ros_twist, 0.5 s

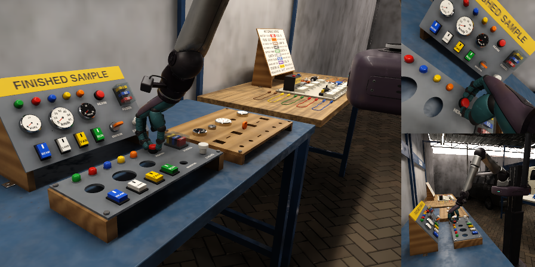R 583 131 36, -11 0 -99, 99 0 -11, 19, tips 15 28 124, 24 63 125, 7 62 126, -10 42 56, -22 41 51. Base. Camera 58 682 335, 53 -78 -33, -82 -57 4

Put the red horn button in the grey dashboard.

twist: {linear: {x: 0.000, y: 0.000, z: -0.003}, angular: {x: 0.00, y: 0.00, z: 0.00}}
gripper: {position: 0.005}
thumb: {thumb_x: -0.002, thumb_y: -0.020, thumb_z: 0.006}
index: {index_x: 0.001, index_y: 0.007, index_z: 0.001}
middle: {middle_x: 0.001, middle_y: 0.009, middle_z: 0.005}
ring: {ring_x: 0.000, ring_y: 0.000, ring_z: 0.000}
little: {little_x: 0.000, little_y: 0.000, little_z: 0.000}
cmd_vel: {linear: {x: 0.000, y: 0.000}, angular: {z: 0.000}}
